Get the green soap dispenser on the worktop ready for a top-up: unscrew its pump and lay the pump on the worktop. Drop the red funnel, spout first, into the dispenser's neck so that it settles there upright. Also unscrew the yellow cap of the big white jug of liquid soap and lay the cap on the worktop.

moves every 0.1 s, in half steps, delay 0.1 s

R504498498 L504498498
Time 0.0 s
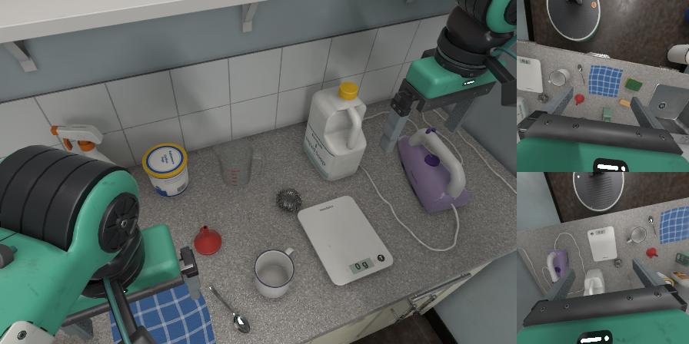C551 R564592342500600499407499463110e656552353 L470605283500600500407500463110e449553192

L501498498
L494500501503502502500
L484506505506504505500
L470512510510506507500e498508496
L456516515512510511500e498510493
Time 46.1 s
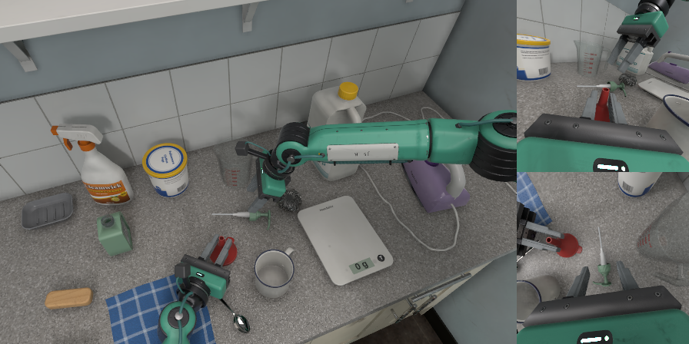C551 R502681374460591497493500600052e611607352 L485690350535514593594499465022e477674206

L504498498500500500497
hold
hold
L503496500
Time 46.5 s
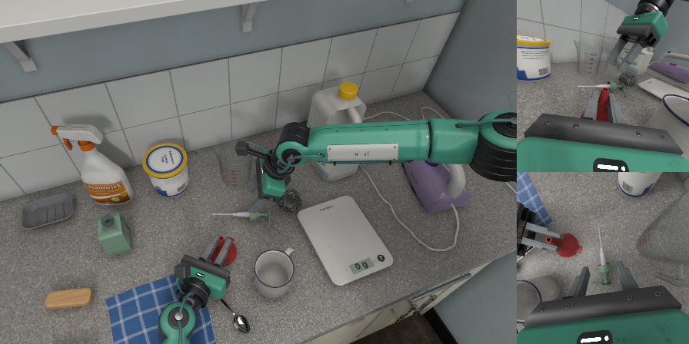C551 R502681374460591497493500600052e611607352 L485690350535514593594500465018e478674206

R502490497498500509500 L501488498
R502484494497500520500 L502476497
R504472491495498536500 L502454494
R504462488495496551500 L499434492
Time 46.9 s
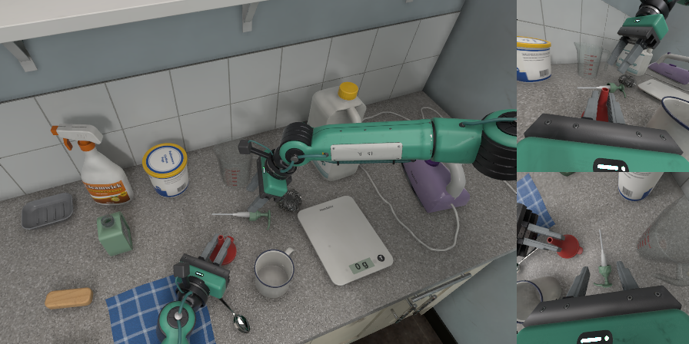C551 R501679373451587496493500600052e619609355 L485687349535514593594500465018e474671205

R505452486494494558500 L490422487498496493500
R505450484492494561500 L478426486496494485500
R504448485491494563500 L464442488493488465500
R505448486492496564500 L456462492488482446500
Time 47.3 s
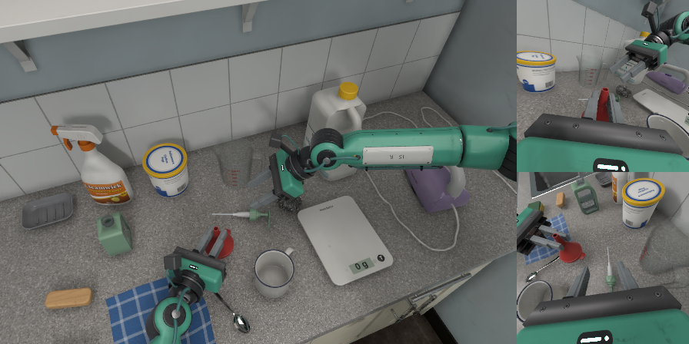C551 R502670370421560490489501599052e637623357 L481672347533513594594492468018e464661202

R511446488493498562500 L455474494486478432500
R522444491496500559500 L455478494486476428500
R543446499496510552500 L456480495488476426500
R566448509499520544500 L456478495490476426500
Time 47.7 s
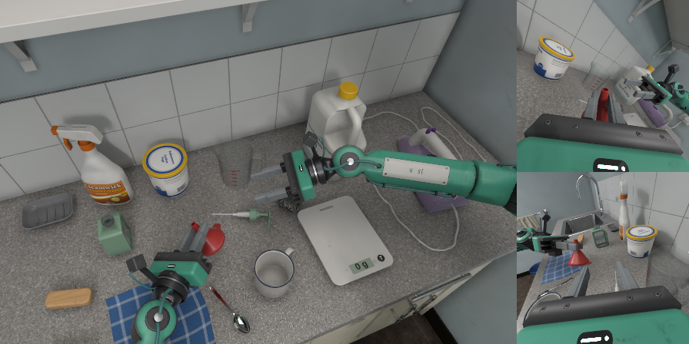C551 R504661369404526488487500599052e646642349 L472667346524509597585451484018e461657200

R588448518501530536500 L456478495493476425500
R602450524501536528500 L456478495494478424500
R608452525501540526500 L454478495497478423500
R604456525501538523503 L454480495500480423500
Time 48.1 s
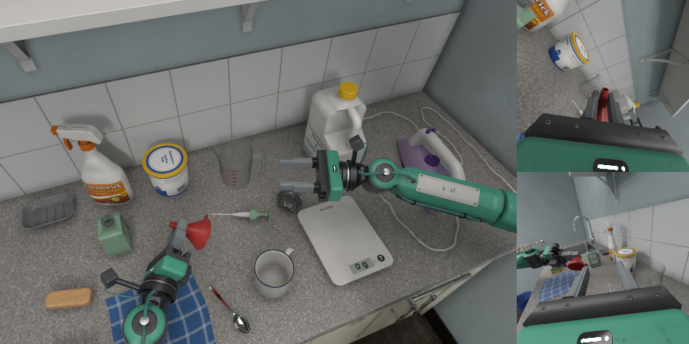C551 R523649373401499511511499599052e670654340 L461662345509504599541409500018e458653197

R593468526496536512500e585438520 L455486497503480425500
R583480532491536498500e574390548 L456490499505482426500
R581492542485538484500e558368553 L454494501508482426500
R580504547481540476500e542370544 L453498503512484424500
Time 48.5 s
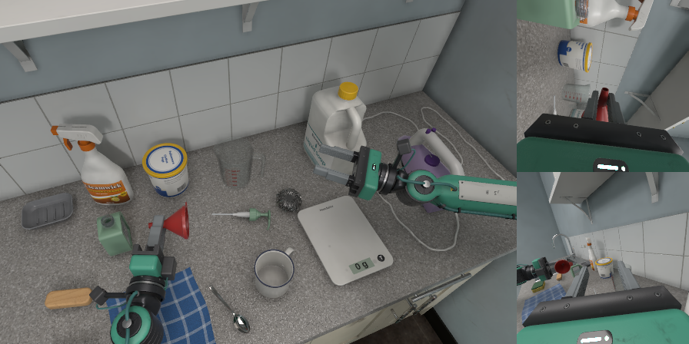C551 R540644379406493534534502594055e683642345 L452660345498501600494400501018e460656197

R581506548479540472500 L452500504514484424500
R581508545477540471500 L452500504516486425500
R581508545477540471500 L450500503519486424500
R582508544479538472500 L450500503520486426500
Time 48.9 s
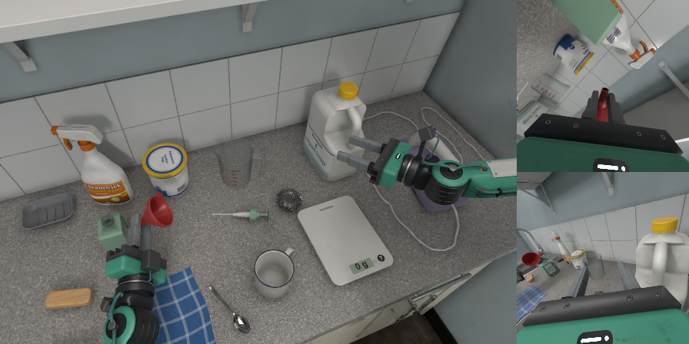C551 R559645390423520561563506577055e692613352 L441661346484495599437423486018e469666201

R579506541479538472500 L450500503523488425500
R575504536480536473500 L450500503525488426500
R558502526486528479500 L450502503526490432500
R540502517490518487500 L449504502523492439500
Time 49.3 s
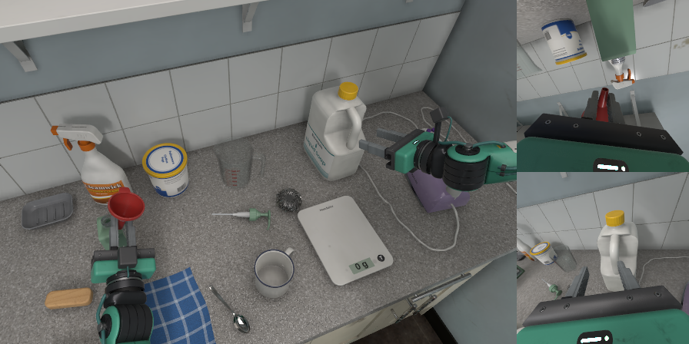C551 R573647397444540573580502560055e694604353 L431661347472491596411464471018e474671205

R520500510493510492500 L456502502517494458500
R508498503 L467500501511496476500
L483500500
L494498498501498498500
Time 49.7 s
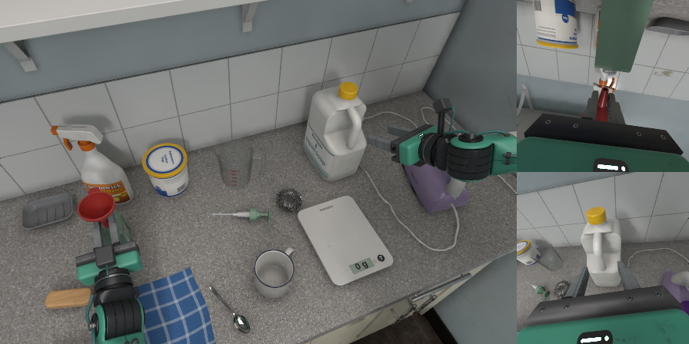C551 R579647400454548575585500553055e695601353 L422663348465489593407499464018e477674211

hold
hold
hold
hold
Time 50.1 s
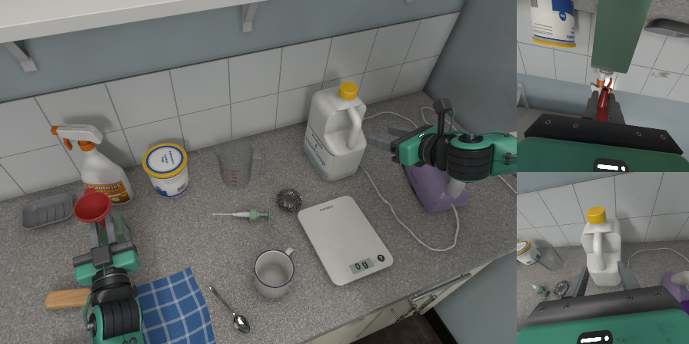C551 R579647400454548575585500552055e695601353 L421663348464489593407500464018e478674211

R500498497
R500498497
hold
hold
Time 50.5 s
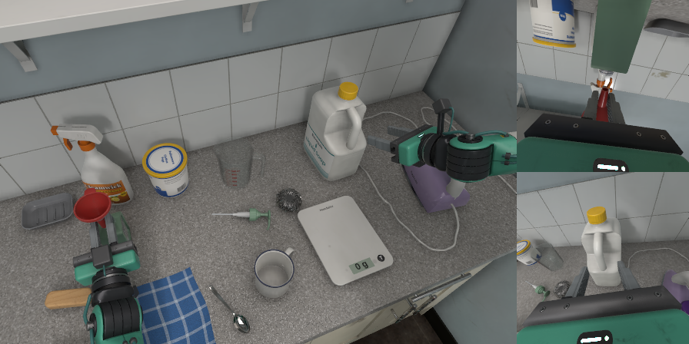C551 R578647400454548575585500553055e694601353 L421663348464489593407500464018e478674211

R501498498 L500498503
L498500509
L495502516
L494504521498500499500
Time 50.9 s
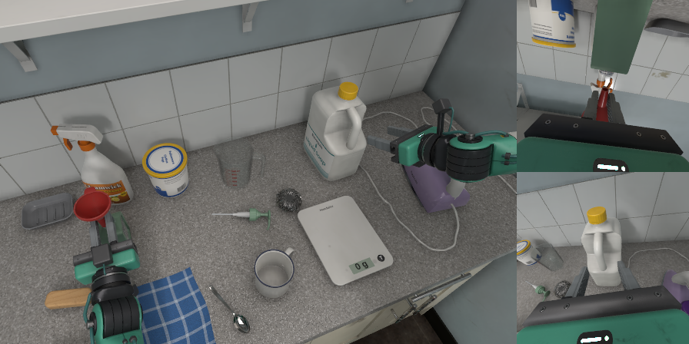C551 R578647400454547575585500552055e694601353 L421663349464489593407500464018e477674213

L494506521
L495508516
L498512509
L500510503
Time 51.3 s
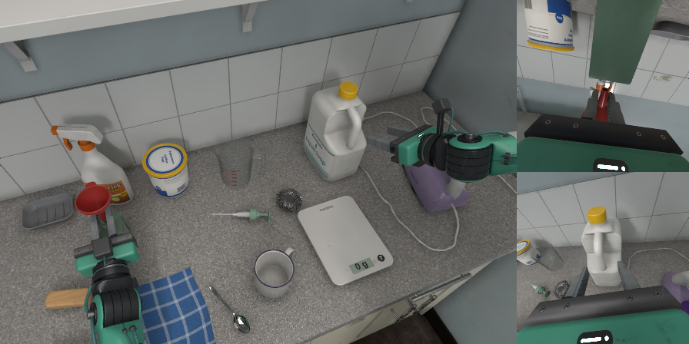C551 R578647400454548575585500553055e694601353 L419665354464490593407500464018e477674217

L501512498
L501512498
L501510498
L501508498
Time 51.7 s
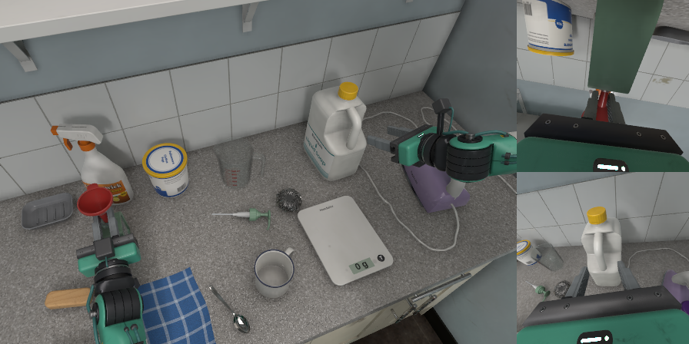C551 R578647400454547575585500553055e694601353 L419667354464490593407500464018e477674218

hold
L500506497
hold
hold
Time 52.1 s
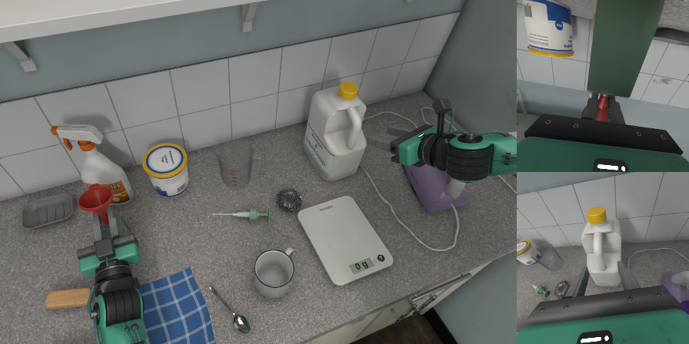C551 R578647400454547575585500552055e694601353 L419668354464490593407500464018e478675218

L502500497
hold
L501496498
L501488498
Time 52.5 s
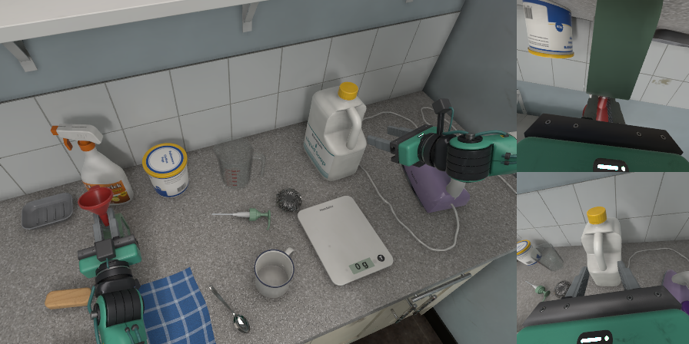C551 R578647400454548575585500553055e694601353 L419669354464490593407500464018e478675218

L502482497
L502482497
L501484498
L501488498
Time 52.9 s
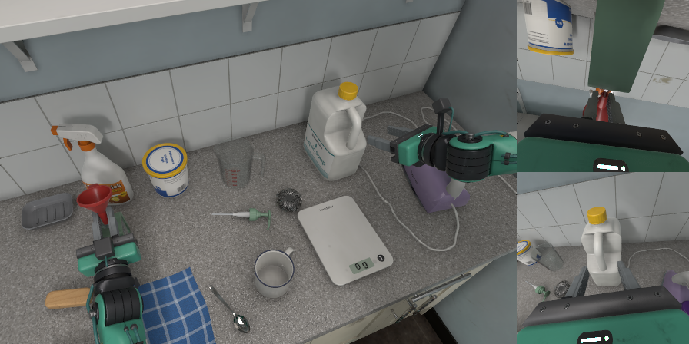C551 R578647400454547575585500553055e694601353 L419666354464490593407500464018e477674217

hold
hold
L504496491
L509494482
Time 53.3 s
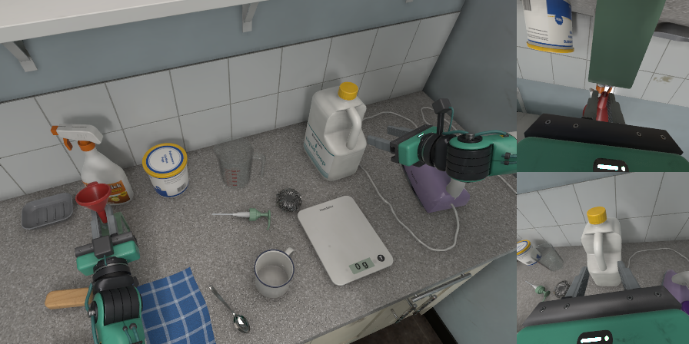C551 R578647400454547575585500553055e694601353 L419665354464490593407500464018e477674217

L514490468500500503500
L520488460497500508500
L525492466488502523500
L528496479477502541500
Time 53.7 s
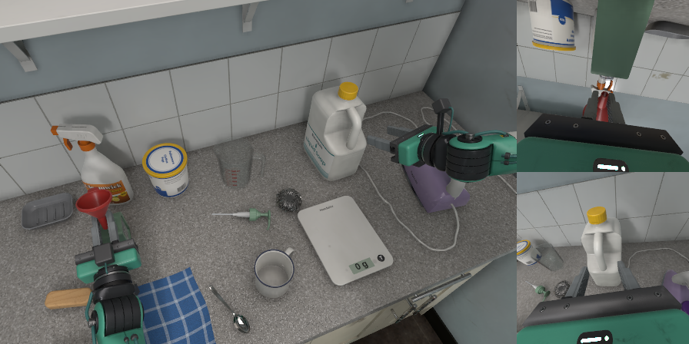C551 R578647400454547575585500553055e694601353 L422664348464490593407497464018e478674211

L529500494467502558500
L529502504462502569500
L530504507461504573500
L532504507460506575500
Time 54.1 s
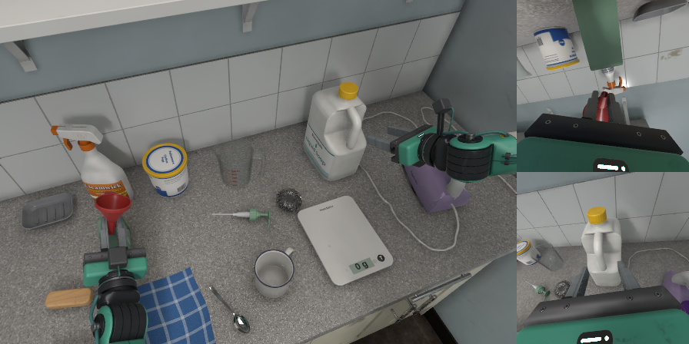C551 R578647400454547575585500552055e694601353 L427664346468498595416455470018e472669205

L531504505460510575500
L531504505461512576500
L531506505462514574500
L531506505464516573500
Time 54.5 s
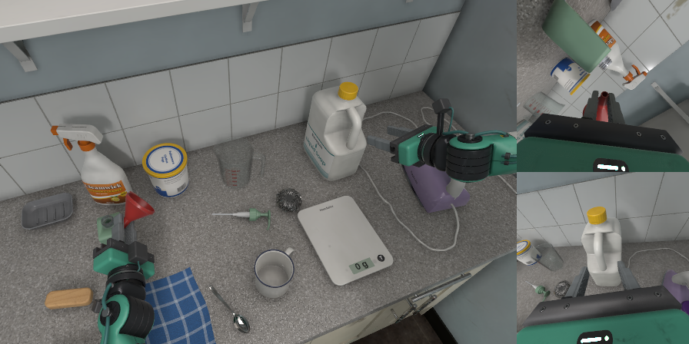C551 R578647400454547575585500553055e694601353 L434665348473511596458409498018e456652203

L527508507465520574500
L527512507464522575500
L526514509467524575500
L526516509467528575500
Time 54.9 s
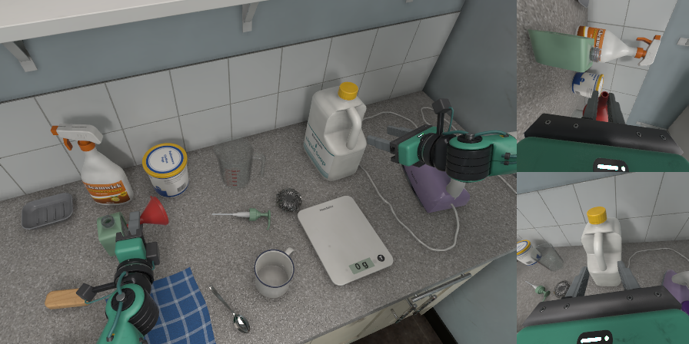C551 R578647400454547575585500552055e694601353 L439667350477521595505403523018e448639206

L527518510467530575500
L526516509470532575500
L527518507471534573500
L524518508472536571500
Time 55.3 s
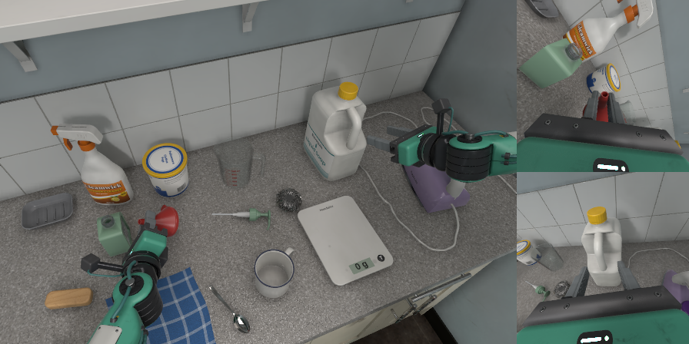C551 R578647400454547575585500552055e694601353 L444671353483533593565433536018e441622215

L526518509472538571500
L526518509473540570500
L522524507477536561500
L518534506483528547500
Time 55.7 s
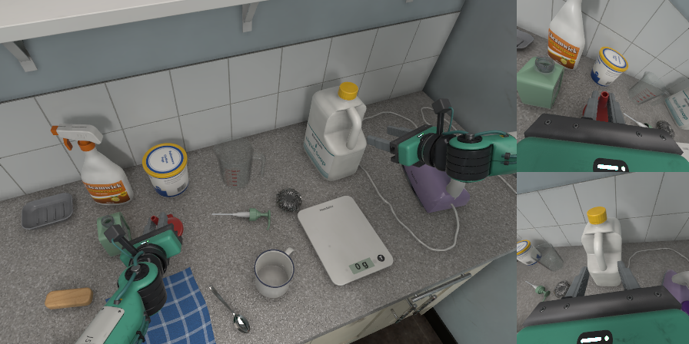C551 R578647400454547575585500552055e694601353 L449675355488544589596481522018e439612223

L513546502490518527500
L506552499496508512500
L502550497
L504538498499500502500
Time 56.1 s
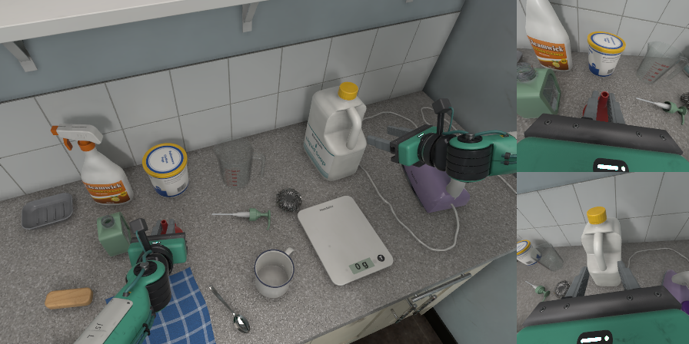C551 R578647400454548575585500552055e694601353 L451683356490548587599499512018e439614227

L501522498
L501510498500500500526
hold
L504500498
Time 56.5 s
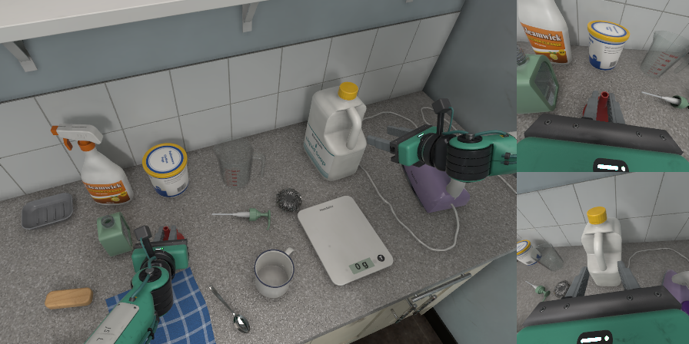C551 R578647400454548575585500553055e694601353 L450690356490548587599500512026e440618227

L503498500
hold
hold
hold
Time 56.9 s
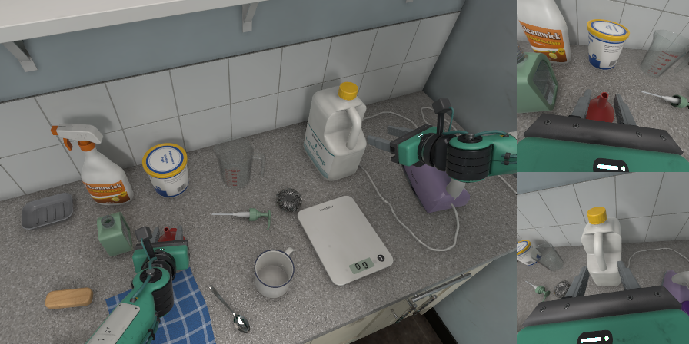C551 R578647400454547575585500552055e694601353 L451690356490548587599500512044e440618228

L501496498506500502497
L502496497513500502500
L504496495523500502497e515558474
L504492495530500503500
